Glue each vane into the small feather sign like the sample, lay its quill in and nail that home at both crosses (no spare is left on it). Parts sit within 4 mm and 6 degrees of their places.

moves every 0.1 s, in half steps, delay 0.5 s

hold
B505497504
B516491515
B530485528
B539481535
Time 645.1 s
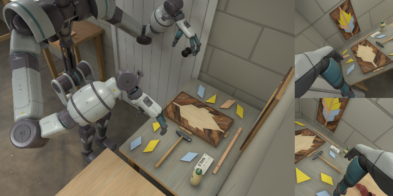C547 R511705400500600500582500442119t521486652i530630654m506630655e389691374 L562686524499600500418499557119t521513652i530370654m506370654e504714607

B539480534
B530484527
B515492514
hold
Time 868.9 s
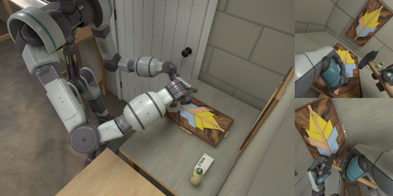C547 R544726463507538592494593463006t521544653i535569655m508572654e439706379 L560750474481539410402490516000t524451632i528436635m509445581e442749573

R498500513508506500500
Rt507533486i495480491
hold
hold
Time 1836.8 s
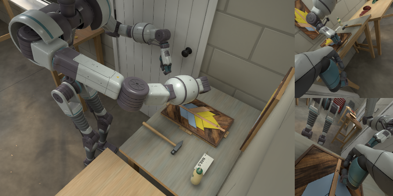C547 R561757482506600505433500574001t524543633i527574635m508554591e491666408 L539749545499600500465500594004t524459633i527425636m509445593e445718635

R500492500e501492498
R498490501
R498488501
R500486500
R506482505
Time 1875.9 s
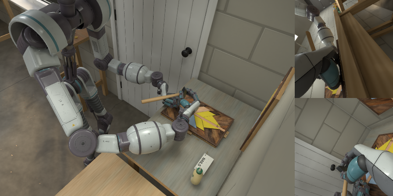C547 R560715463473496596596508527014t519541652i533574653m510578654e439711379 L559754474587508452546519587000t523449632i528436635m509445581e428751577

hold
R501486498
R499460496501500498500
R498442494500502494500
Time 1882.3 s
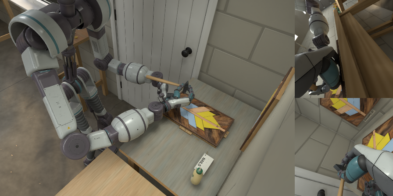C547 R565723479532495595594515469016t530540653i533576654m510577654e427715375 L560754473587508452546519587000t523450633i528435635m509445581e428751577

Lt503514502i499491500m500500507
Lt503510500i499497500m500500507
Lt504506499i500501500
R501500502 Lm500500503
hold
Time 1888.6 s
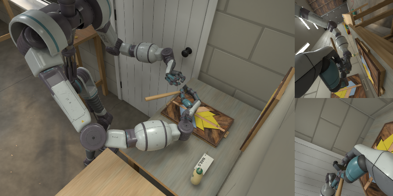C547 R562720467464489593592513537015t531540653i533576654m510576653e446713386 L563729498571513431568515572006t524461633i526423635m509446592e448738608

R498482492494502502500
R495468485486504502500
R493466469478508502500
R489480462470510505500 L498500499
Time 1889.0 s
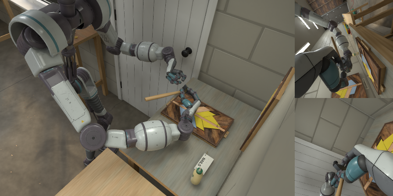C547 R562720467464489593592513537015t531540653i533576654m510576653e446713386 L563729498571513431568515572006t524461633i526423635m509446592e448738608

R489486455466512504500
R491484457464512505500e478426427
R491488457464512505500e479420431
R489490457466512504500e481420437
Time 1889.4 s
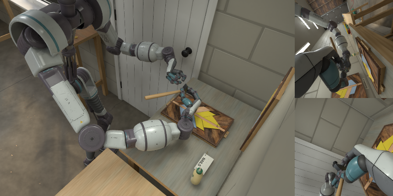C547 R561716465466495594593515535015t531540653i533576654m510576653e444708379 L563729498571513431568515572006t524461633i526423635m509446592e448738607

R489492457465512502500e482420445
R489496457464512505500e486420452
R492496459464512505500e489420457
R492502459464512505500e491422463
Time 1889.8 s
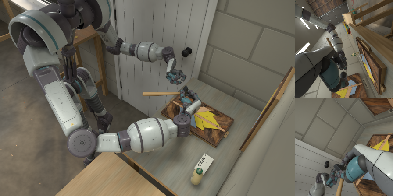C547 R560714456474518595595525521015t531540653i533576654m510576653e439693364 L563729498571513431568515572006t524461633i526423635m509446592e448738607

R490502459464512505500e493424469
R492498461465512502500e495426475
R491506461466510504500e496436480
R491512461464510505500e500446485
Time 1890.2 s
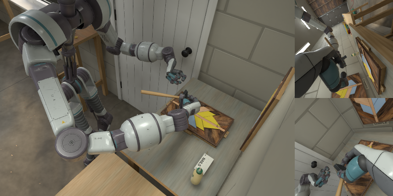C547 R558714447483542589595530505015t531540653i533576654m510576653e435677353 L563729498571513431568515572006t524461633i526423635m509446592e448738607

R492516461464512505500e501452489
R491520461464512505500e504460493
R491524463464512505500e508468498
R491526463466512504500e509476502
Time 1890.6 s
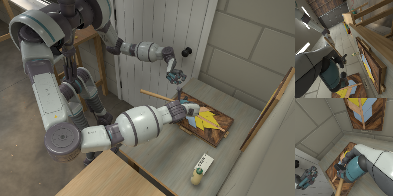C547 R557716438490563577595530488015t531540653i533576654m510576653e434662348 L563729498571513431568515572006t524461633i526423635m509446592e448738608

R494524464466512504500e513480502
R492528465464512506500e518486505
R492534465464512506500e521494508
R494534464464512505500e520494511
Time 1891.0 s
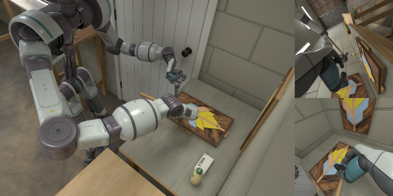C547 R555721428495581559592527472015t531540653i533576654m510576653e434654346 L563729498571513431568515572006t524461633i526423635m509446592e448738608

R492544465464510505500e524500512
R492546465464510506500e527506515
R492546465466512506500e530510516
R494540466468512503500e530508518
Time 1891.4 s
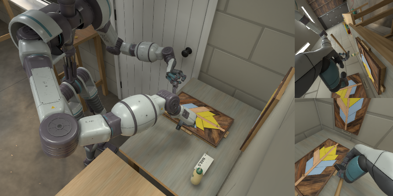C547 R554728419498593537588519457015t532540653i533576654m510575653e437651347 L563729498571513431568515572006t524461633i526423635m509446592e448738608

R493538475472510504500t499534486m498486494e528510517
R494530481478506504500e523510514
R497534490e516512512
R498544499497502503500e509520510
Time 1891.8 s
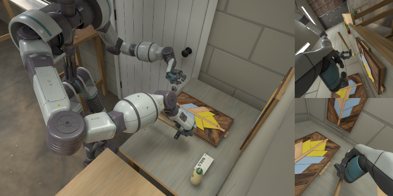C547 R552737410498599512584508446015t532540653i533576654m510575653e442652350 L563729498571513431568515572006t524461633i526423635m509446592e448738608

R498546501e507522508
R501540502501500502500e504520507
R499528502e501516504
R500516500e501508502
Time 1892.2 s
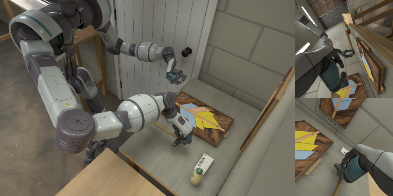C547 R552744403498600494580498440015t533540653i533576654m508574653e446655353 L563729498571513431568515572006t524461633i526423635m509446592e448738608

R500512500t497534486m499487494e501504502
R498510501e501504502
R498506501e500504500
Re500502500
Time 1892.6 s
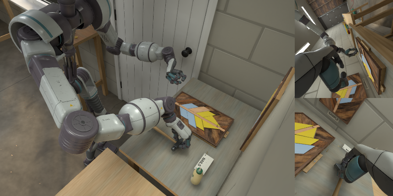C547 R551754404496600493580499440015t533540653i533576654m508574653e447659354 L563729498571513431568515572006t524461633i526423635m509446592e448738608

hold
hold
R500504500
R500506500499500498500t498526490i499488496m500490495
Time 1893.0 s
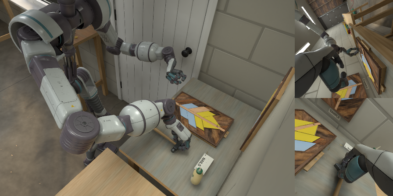C547 R551756403496600494580499439015t532540653i533576654m508575653e448660355 L563729498571513431568515572006t524461633i526423635m509446592e448738608

Rt499509498i500496499m500496499
Rt500499500i500501500m499500500
Rm500501500
Rt500499500
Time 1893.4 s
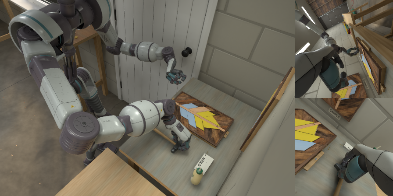C547 R551756403496600494580499440015t532540653i533576654m508575653e447660355 L563729498571513431568515572006t524461633i526423635m509446592e448738608

Ri500501500m500501500
Rt500497500i500503500m500503500
Rt496492500i500508500m500507500
Rt492486500i500513500m501511500
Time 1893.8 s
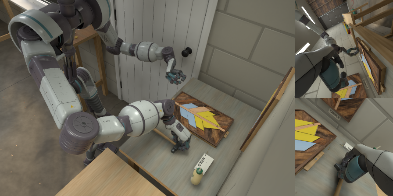C547 R551756404497600494580499440018t532539653i533578654m507576654e447661355 L563729498571513431568515572006t524461633i526423635m509446592e448738608

Rt489484500i500515500
Rt488486500i501512500
Rt490491500i501508500
Rt495497501i501504501
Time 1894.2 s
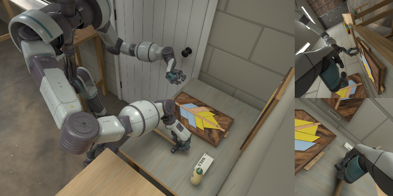C547 R552756404497600494580499440023t532537652i533581654m508580654e447661355 L563729498571513431568515572006t524461633i526423635m509446592e448738608

Rt500503501i500497501
Rt502505501
Ri500495500
Ri500495500
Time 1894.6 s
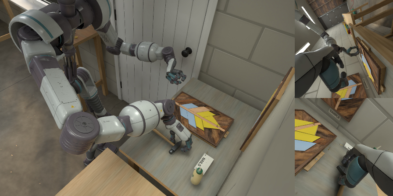C547 R552756404497600494580498439050t520522652i534596654m509589654e447661355 L563729498571513431568515572006t524461633i526423635m509446592e448738608

Rt502506499i500498500m500499500
Rt502512498i500496499m500496499
R500504500t502514497i499494499m500495499
R498488501t501509498i499495499m500497499
